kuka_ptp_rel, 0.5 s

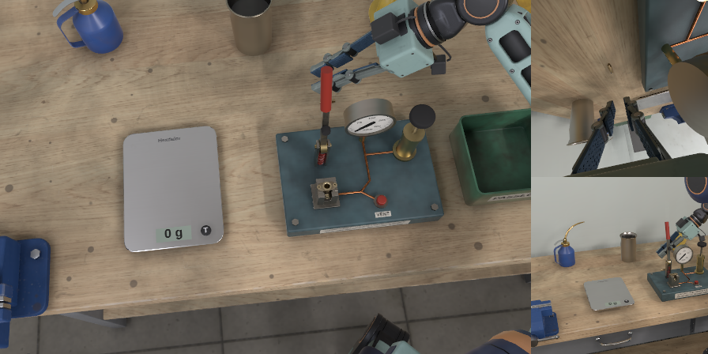R joints -3 88 111 75 -57 80 -50, 355 520 96, -48 56 -68, -75 -66 0, 22. Torso joints 269. Camera -57 280 889, 25 24 -94, 63 -78 -3

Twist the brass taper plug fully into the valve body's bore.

PTP_REL {A1 3.03, A2 3.06, A3 -1.65, A4 0.80, A5 -0.20, A6 -0.13, A7 -4.35}
